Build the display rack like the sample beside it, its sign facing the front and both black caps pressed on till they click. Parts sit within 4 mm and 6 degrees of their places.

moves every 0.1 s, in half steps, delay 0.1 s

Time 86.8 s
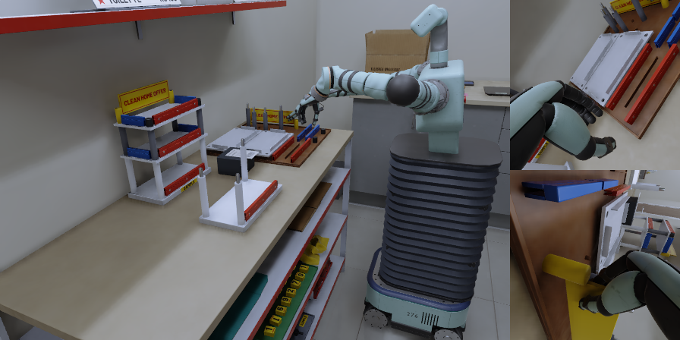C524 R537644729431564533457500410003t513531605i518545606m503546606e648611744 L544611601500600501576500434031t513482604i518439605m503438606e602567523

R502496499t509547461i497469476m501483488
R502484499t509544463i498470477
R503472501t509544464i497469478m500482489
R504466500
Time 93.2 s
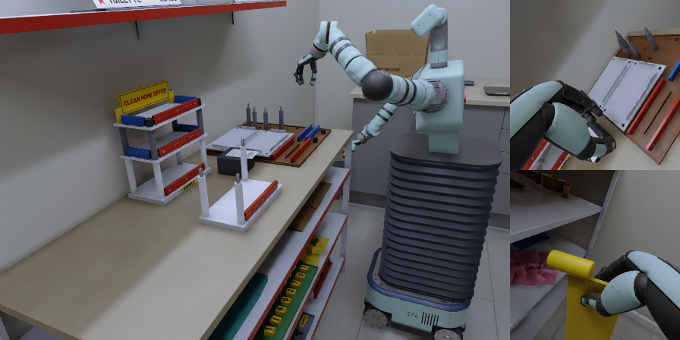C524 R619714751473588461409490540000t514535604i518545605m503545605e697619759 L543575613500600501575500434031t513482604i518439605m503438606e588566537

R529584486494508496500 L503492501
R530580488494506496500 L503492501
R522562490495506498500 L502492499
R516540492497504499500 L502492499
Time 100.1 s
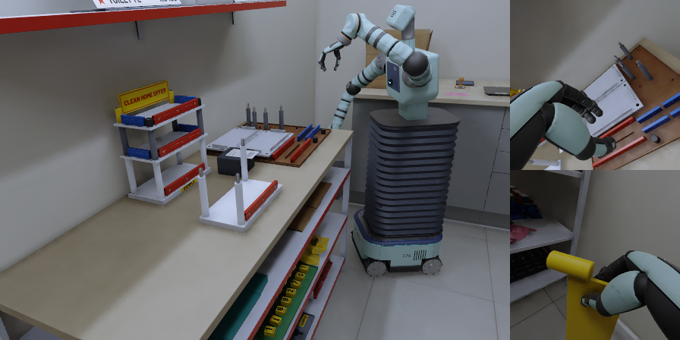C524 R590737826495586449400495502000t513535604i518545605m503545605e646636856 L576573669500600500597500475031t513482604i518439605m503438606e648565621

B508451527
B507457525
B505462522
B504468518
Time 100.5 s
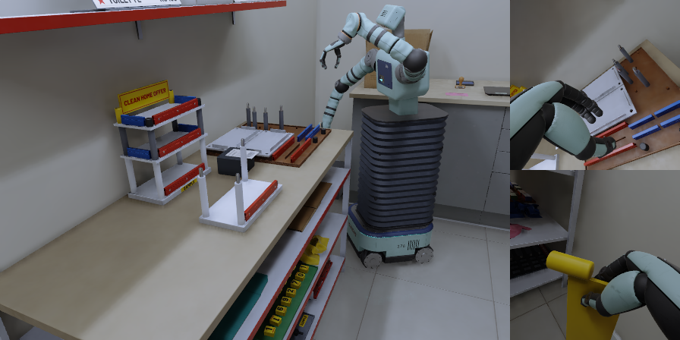C524 R579737839499586449400495493000t513535604i518545605m503545605e632636873 L578573681500600500599500484031t513482604i518439605m503438606e655565639

B504475514
B503482510
B501489506
hold
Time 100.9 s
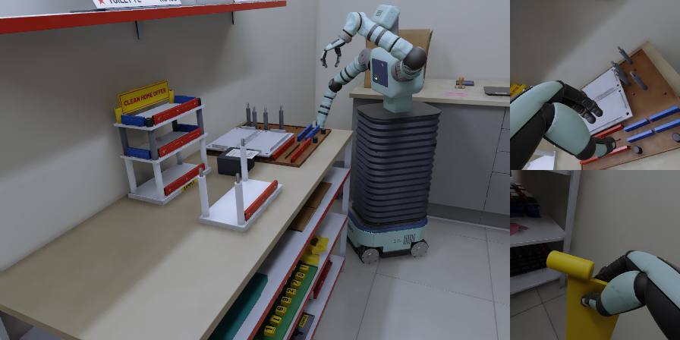C524 R573737845502586449401495489000t513535604i518545605m503545605e625636882 L580573688500600500599500488031t513482604i518439605m503438606e658565649

hold
hold
hold
hold
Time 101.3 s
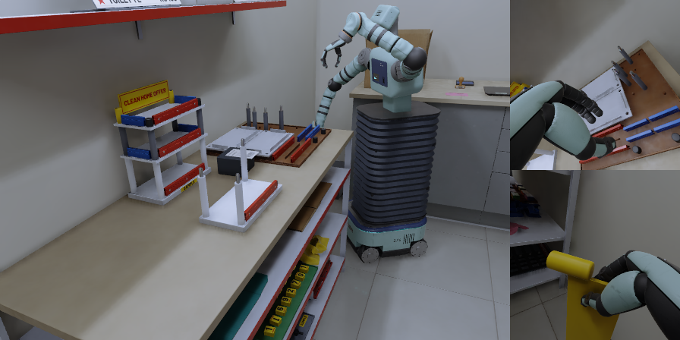C524 R573737845502586449401495489000t513535604i518545605m503545605e624636883 L580573687500600501599500489031t513482604i518439605m503438606e659565650

hold
hold
hold
hold
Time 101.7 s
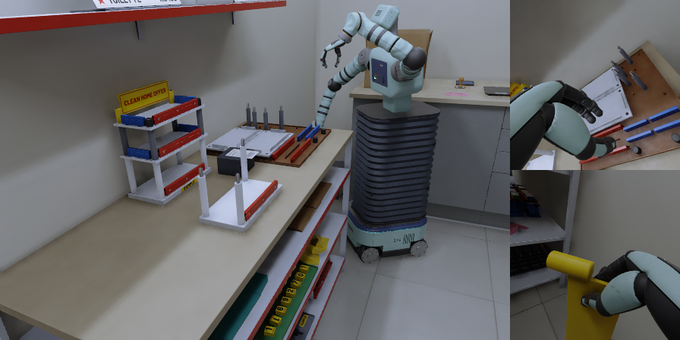C524 R573737845502586449401495489000t513535604i518545605m503545605e624636883 L580573688500600501599500489031t513482604i518439605m503438606e658565650

R502498500 L502500500
R502508500e504514502 L500508500e496510500
R504518500e508526506 L500520500e494522498
R504528500e506536510 L500530500e492534498
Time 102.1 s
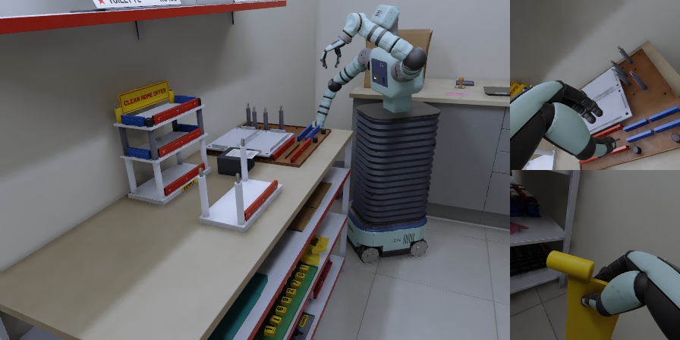C524 R573738845502586449401495489000t513535604i518545605m503545605e625637882 L580574688500600501599500489031t513482604i518439605m503438606e658566650

R500534500500500500500e504542510 L500536500500500498500e492540498
R502544500e504550508 L500544500e492544496
R502550500500500498500e500554502 L500550500e496548494
R502544500e500550506 L502544498e496546494
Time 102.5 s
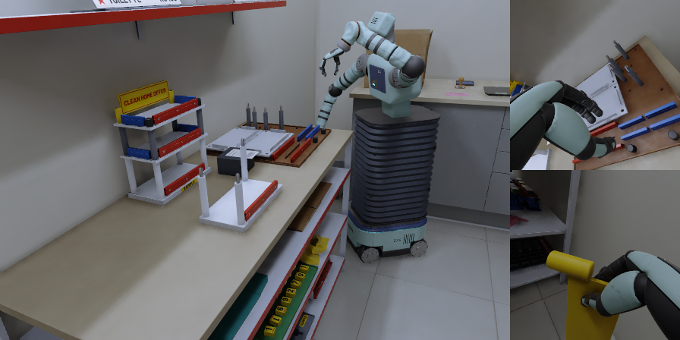C524 R574747845502586449401496489000t513535604i518545605m503545605e626647884 L579584688501600501599499489031t513482604i518439605m503438606e657574649

R504536500t506541469i497466475e502544512 L504536500e492544496
R504536502e502544512 L504536500e490544496
R502538502e500546510 L502538500e490546496
R502538498e500546510 L500540500e490546496
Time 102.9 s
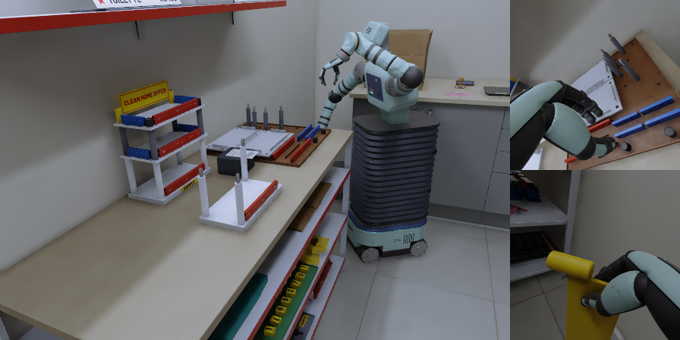C524 R574757845503586449401497489000t513535604i518545605m503545605e627657886 L579594687501600501599499489031t513482604i518439605m503438606e657584648

R502536500e500544512 L502538500e488546496
R500536500e500544510 L502538500e488546496
R502536500e500544510 L502536500e488546498
R502536500e500546510 L502536500e488546498
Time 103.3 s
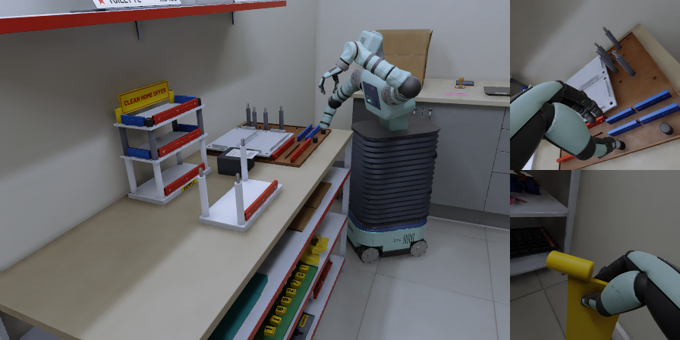C524 R574767845503586449401497489000t513535604i518545605m503545605e627667889 L579604687501600500599499489031t513482604i518439605m503438606e655595647

R500534500e502546512 L504536500e486548498
R500536500e502546512 L504536500500500498500e486550498
R502540500e500550508 L502540500e486552496
R502536500e502546510 L502536500e486552496
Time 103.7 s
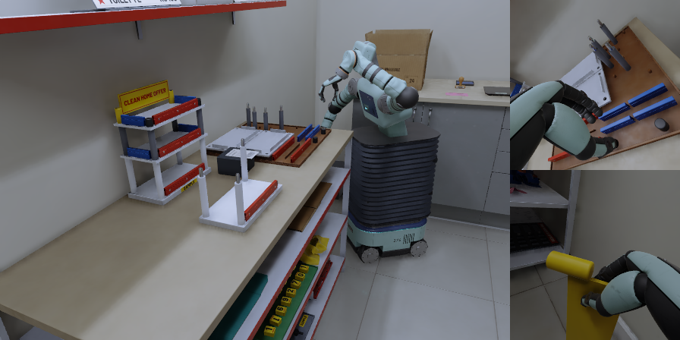C524 R574776845503586449401497489000t513535604i518545605m503545605e628677892 L579613687501600501599499489031t513482604i518439605m503438606e653605646

R502534500e504546510 L504536500e486552496
R500534498e504546510 L504534500e484552496
R500534498e502548508 L504536500e484554496
R500534500e502546508 L504536500e484554496
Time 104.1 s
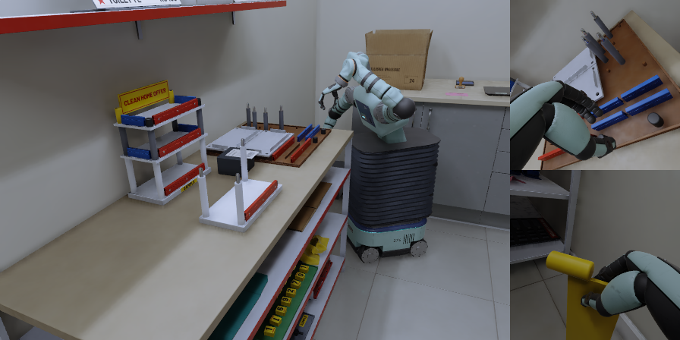C524 R574785845503586449401497489000t513535604i518545605m503545605e629688894 L579621688501600501599499489031t513482604i518439605m503438606e651616646

R500532500e504546508 L504534500e484552498
R500530500e508546508 L506528500500500502500e478556497
R498522500500500502500e510542510 L506522500e470558497
R498512500e508532510 L506514500e468548497
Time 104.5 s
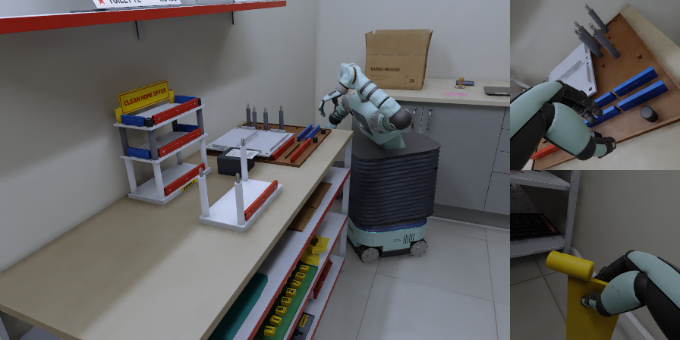C524 R574793845503586449401497488000t513534604i518545605m503545605e631698896 L579629688500600500599500489031t513482604i518439605m503438606e648628645

R498502498500500502500e504518504 L506502500e480526499
R498496498498500502500e500506498 L506494500500500502500e492506500
Re494502496
hold
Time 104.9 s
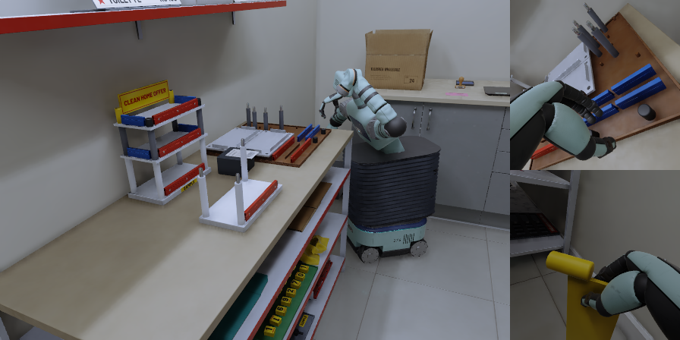C524 R573794845502586449401495488000t513534604i518545605m503545605e633702898 L580631688499600500599501489031t513482604i518439605m503438606e645634645

hold
L500502500
R508504494 L502500500
R518512487498500502500
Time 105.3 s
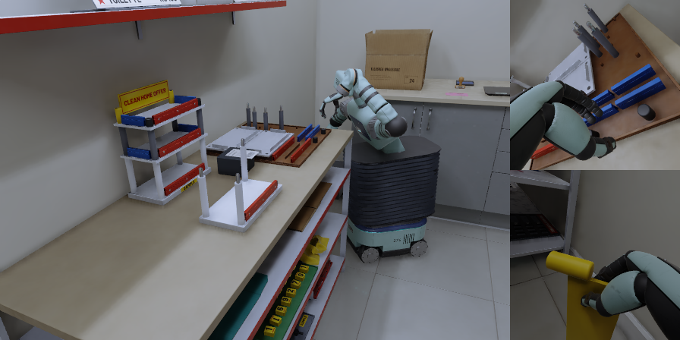C524 R573795845502586449401495488000t513534604i518545605m503545605e632702898 L580631688499600500599501489031t513482604i518439605m503438606e645634645

R527520483496500504500
R531526477494502502500
R533530475492502502500
R535530473492500504500
